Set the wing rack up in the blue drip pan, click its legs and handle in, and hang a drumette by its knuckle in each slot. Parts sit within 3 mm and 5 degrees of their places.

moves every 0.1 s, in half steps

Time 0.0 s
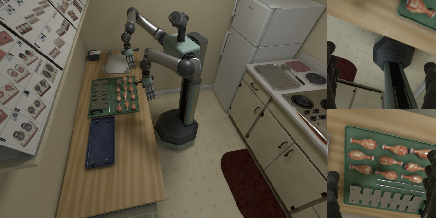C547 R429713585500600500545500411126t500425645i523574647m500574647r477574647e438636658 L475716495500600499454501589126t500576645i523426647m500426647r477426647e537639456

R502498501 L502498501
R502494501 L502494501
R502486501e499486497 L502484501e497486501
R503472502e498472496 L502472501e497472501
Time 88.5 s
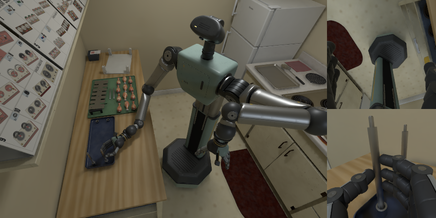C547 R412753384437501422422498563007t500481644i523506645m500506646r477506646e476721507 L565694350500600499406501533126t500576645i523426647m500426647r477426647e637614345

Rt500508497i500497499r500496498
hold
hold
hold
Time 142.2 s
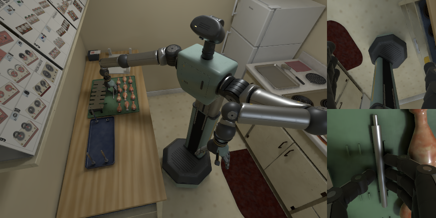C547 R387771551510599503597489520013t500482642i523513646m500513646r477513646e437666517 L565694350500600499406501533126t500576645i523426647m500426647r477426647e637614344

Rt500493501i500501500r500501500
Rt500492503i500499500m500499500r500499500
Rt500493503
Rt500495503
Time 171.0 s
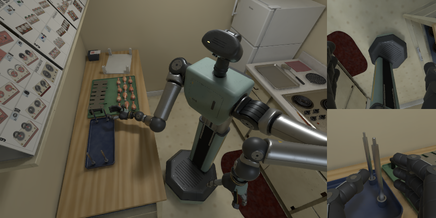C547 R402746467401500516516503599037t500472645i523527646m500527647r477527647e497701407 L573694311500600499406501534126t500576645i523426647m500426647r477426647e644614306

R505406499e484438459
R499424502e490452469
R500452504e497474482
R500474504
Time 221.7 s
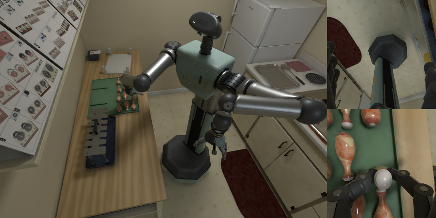C547 R435755530496588548598495518009t500486645i523591638m500513646r477589639e474655443 L564694362500600499406500533126t500576645i523426647m500426647r477426647e636614356

Rt500498500m500501500
Rt500496500m500503500
Rt500492500i500504497m500507500r500504497
Rt500490500i500507494m500510500r500509494
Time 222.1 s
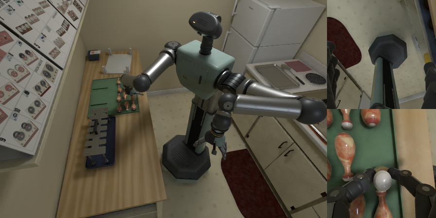C547 R435756530496588548598495518018t500482645i523593637m500518646r477591638e474655443 L564694362500600499406500533126t500576645i523426647m500426647r477426647e636614356

Rt500488500i500509493m500512500r500511492
Rt500488500i500508494m500512500r500509493
Rt500490500
Rt500494500i500502498r500504496
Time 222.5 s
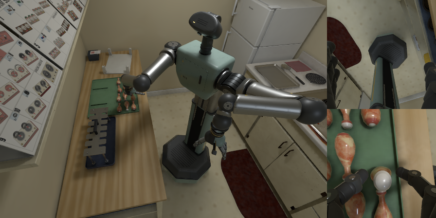C547 R435756530496588548598495518043t500469645i523602630m500530647r477599632e474655443 L564694362500600499406500533126t500576645i523426647m500426647r477426647e636614356

Ri500501499
R501500503
Rr500502498
R501500503500502500500
R501500503496512502500
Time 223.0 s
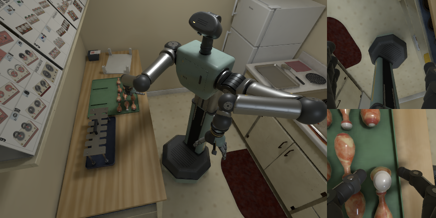C547 R435756530496588548598495517046t500468645i523602629m500531647r477598633e474655443 L564694362500600499406500533126t500576645i523426647m500426647r477426647e636614356

R501498503492528507500
R499496502486552513500r500503498
R498496503480572519500
R498494503476584521500r500504496e425440563
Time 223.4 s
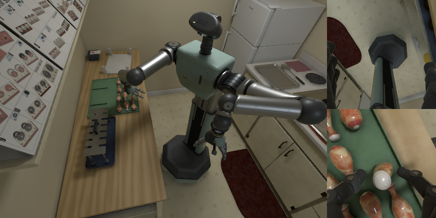C547 R435755531504593536596506474046t500468645i523602629m500531647r477600632e465649450 L564694362500600499406500533126t500576645i523426647m500426647r477426647e636614356

R500492504475586520500r500503497
R502488504474590522500
R502486504475588520500
R503486502476586521500
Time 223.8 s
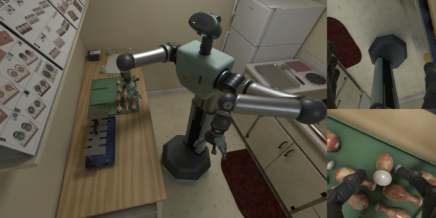C547 R435752531505599513558507419046t500468645i523602629m500531647r477602629e451636466 L564694362500600499406500533126t500576645i523426647m500426647r477426647e636614357

R503488502477580519500
R502490501483560513500
R502492501489538507500
R502496501495516504500
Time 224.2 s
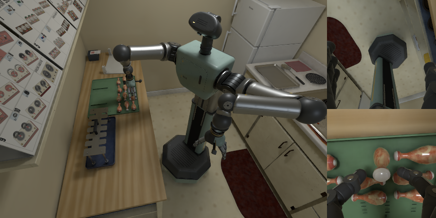C547 R435751531499600500521501402046t500468645i523602629m500531647r477602629e445629477 L564694362500600499406501533126t500576645i523426647m500426647r477426647e636614357

hold
hold
R502498501500500500500
hold
Rt500502500m500498500
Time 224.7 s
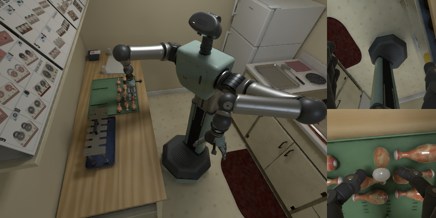C547 R435751531499600501520501402046t500468645i523602629m500531647r477602629e445628478 L564694362500600499406501533126t500576645i523426647m500426647r477426647e636614356

R504500500t500506500m500495500
Rt500509500m500492500
Rt500511500m500489500
R502498501t500505500m500492500
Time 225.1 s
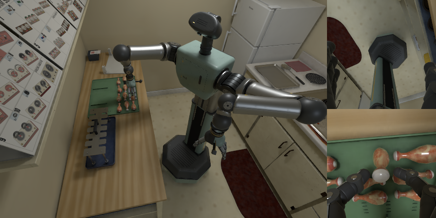C547 R436751531499600501521501402031t500475645i523602629m500524647r477602629e445628478 L564694362500600499406501533126t500576645i523426647m500426647r477426647e636614357

Rt500504499i500499501m500494499r500499501
Rt500502500i500500499m500499500r500501500
Rt500505500i500500499m500497500
Rt500502499i500500499m500497499r500499500
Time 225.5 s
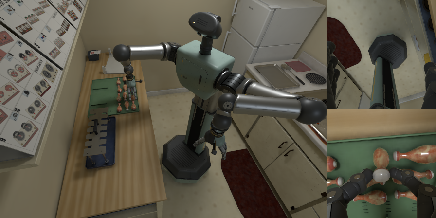C547 R436751531499600501521501402023t500479645i523601630m500519646r477603629e445628477 L564694362500600499406501533126t500576645i523426647m500426647r477426647e636614357

Rt500506498i500498502m500491497r500497503
Rt500508497i500496503m500487495r500495504
Ri500494505m500488496r500494505
Ri500494505r500493505
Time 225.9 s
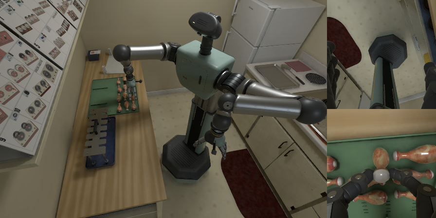C547 R436751531499600501521501402019t500481644i523598632m500517646r477596635e445628477 L564694362500600499406501533126t500576645i523426647m500426647r477426647e636614357

Ri500494505r500495504
Ri500493504r500496503
R502496501i500493504r500495503
R502484501i500493504r500498502
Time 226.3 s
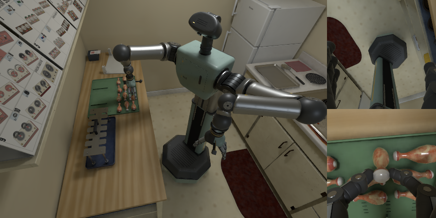C547 R436750531499600501521501402019t500481644i523590638m500517646r477590640e445628477 L564694362500600499406501533126t500576645i523426647m500426647r477426647e636614357

R500468500
R498450492i500496503r500497501
R495438476i500496503
R485454445500498500500i500496503r500496502e541452461
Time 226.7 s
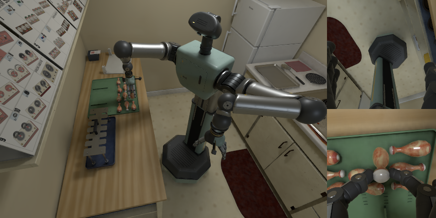C547 R435741528498600501521501402019t500481644i523585641m500517646r477585642e449620474 L564694362500600499406501533126t500576645i523426647m500426647r477426647e636614357

R478478418498496499500i500494503r500495503e545470450
R472490408i500494503r500494503e547488442
R471494405501496498500e550490445
R471494405500496500500
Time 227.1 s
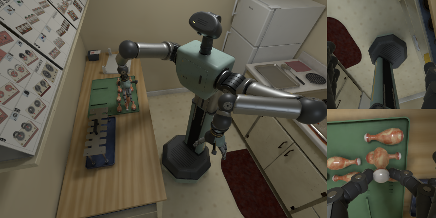C547 R429737509499600500523501403018t500481644i523579644m500517646r477580645e459615463 L564694362500600499406501533126t500576645i523426647m500426647r477426647e636614356

R471492405500496500500
R472492408498496499500
R471492405498496499500
R470492407500496500500
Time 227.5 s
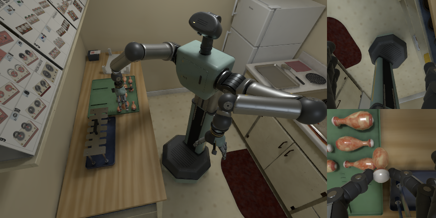C547 R423736487499600500526500403018t500481644i523578645m500517646r477579645e468614455 L564694362500600499406501533126t500576645i523426647m500426647r477426647e636614356

R471494410500496500500
R473494411498496499500
R474494416498496499500
R481494441
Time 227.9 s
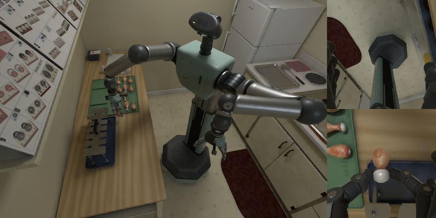C547 R416734467500600500528500404018t500481644i523578645m500517646r477579645e472614451 L564694362500600499406501533126t500576645i523426647m500426647r477426647e636614357

R487496463
R493498484499498502500
hold
hold
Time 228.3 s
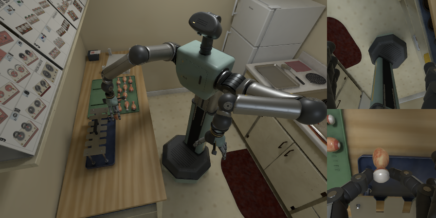C547 R415734461499600500530500405018t500481644i523578645m500517646r477579645e473615450 L564694362500600499406501533126t500576645i523426647m500426647r477426647e636614356

hold
hold
R501498503
hold
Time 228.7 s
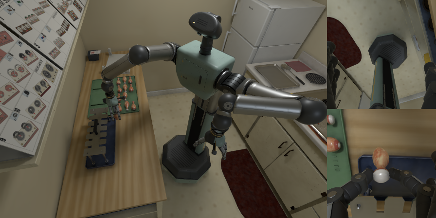C547 R415734461499600500530500404018t500481644i523578645m500517646r477579645e473615450 L564694362500600499406500533126t500576645i523426647m500426647r477426647e636614356

R501498505
hold
hold
hold
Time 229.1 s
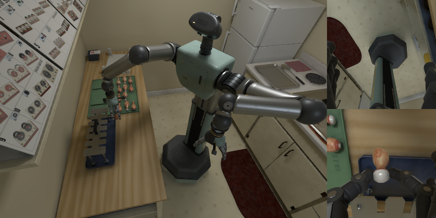C547 R415734462499600500530500404018t500481644i523578645m500517646r477579645e473615450 L564694362500600499406501533126t500576645i523426647m500426647r477426647e636614356

R488498500
R476496498
R462494494497498501500
R449492492496498502500
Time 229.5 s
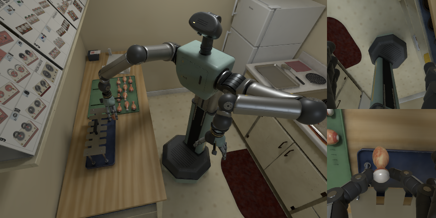C547 R408733460499600499530499405018t500481644i523578645m500517646r477579645e470616452 L564694362500600499406500533126t500576645i523426647m500426647r477426647e636614356

R448492493496500502500
R452494495e472524512
R459496495e476534505
R466498494e483534502
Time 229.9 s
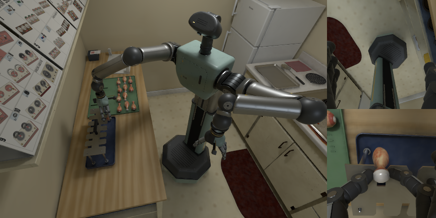C547 R398732459498600498530499405018t500481644i523578645m500517646r477579645e464620455 L564694362500600499406500533126t500576645i523426647m500426647r477426647e636614356

R476502498
R484504500
R492502502
hold
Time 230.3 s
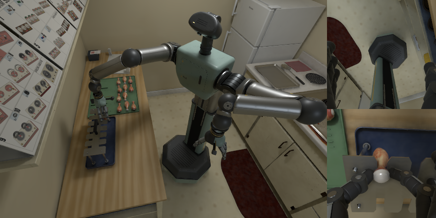C547 R395733458498600498530499405018t500481644i523578645m500517646r477579645e462623456 L564694362500600499406501533126t500576645i523426647m500426647r477426647e636614357

hold
hold
Rt500504499m500494498
Rt500501500m500499500
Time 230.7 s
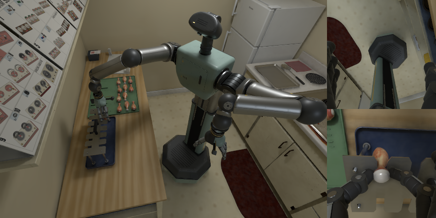C547 R395733458498600498530499405019t500481644i523578645m500517646r477579645e462623456 L564694362500600499406500533126t500576645i523426647m500426647r477426647e636614356

Rt500499500m500501500
hold
Rt500498500m500500499
Rt500498500m500500499
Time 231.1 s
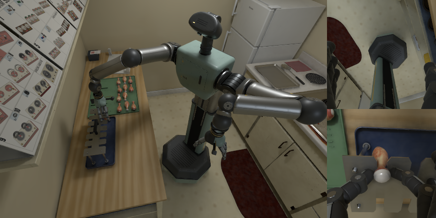C547 R395733458498600498530499405022t500480644i523578645m500519646r477579645e462623456 L564694362500600499406501533126t500576645i523426647m500426647r477426647e636614356

Rt500493500i500502499m500504499r500502499
Rt500492500i500512493m500506500r500512493
Rt500491501i500517491m500506501r500516491
Rt500493501i500516490m500503501r500516490
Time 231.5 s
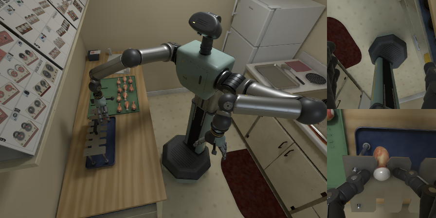C547 R395733458498600498530499405034t500474644i523592638m500525646r477591638e462623456 L564694362500600499406501533126t500576645i523426647m500426647r477426647e636614356

R499492502t500494501i500513491r500513491
R499474502i500505496r500509493
R500466523500492500500t500500501
R502474561500478500500t500503500i500504496
